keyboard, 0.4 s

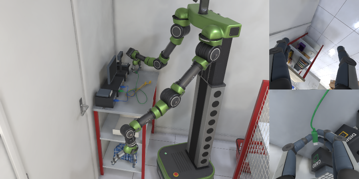R 14 1176 2250, -4 100 0, -86 -4 -51, 9, tips 0 -11 142, 12 14 146, -12 15 146. L -71 1232 1092, -40 88 -27, 88 45 18, 126, tips 0 75 145, 12 -74 147, -12 -74 147. Base. Camera 2116, 0 53 85, 100 0 0

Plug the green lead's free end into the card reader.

R> d2 r3 w59 i1 q25 l1 x9
